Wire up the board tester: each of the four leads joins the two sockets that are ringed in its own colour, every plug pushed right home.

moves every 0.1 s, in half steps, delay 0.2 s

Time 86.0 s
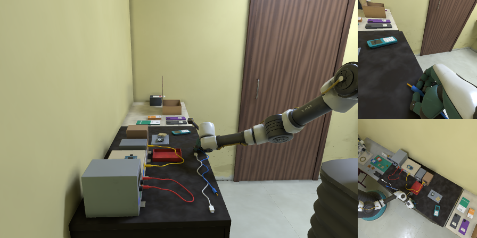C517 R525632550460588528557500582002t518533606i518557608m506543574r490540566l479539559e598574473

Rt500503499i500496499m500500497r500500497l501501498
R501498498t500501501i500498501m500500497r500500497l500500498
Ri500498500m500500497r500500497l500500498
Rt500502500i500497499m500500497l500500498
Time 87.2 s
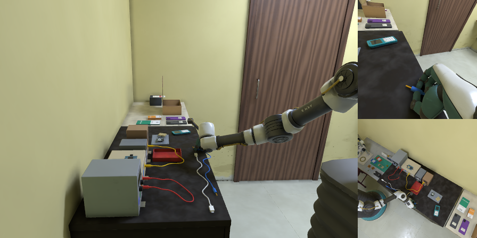C517 R525632550460588528557500582000t518535605i519556607m506544563r490541557l478542551e597574473

R493430482510502490500t501503499i501497499r500501499
R482414460514500488500t500502500m500500501r500501501
R471410439514498488500t500502499r500500501l501499501
R464416421510494493500t500503499i500496498
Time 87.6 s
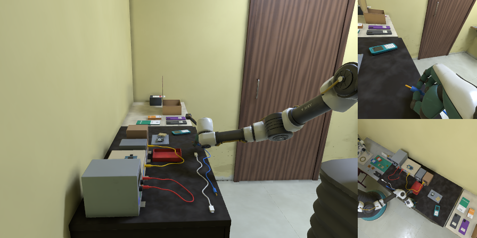C517 R524623548465588532558493581000t518535606i519556608m506545563r490542556l478542551e598572475

R459428410505492496500t500504498
R458444402501488498500t501505498i501495498r500501499l500501499
R454458397498484503500t501506497i501495497m500500499
R453476396492482504500i501494496
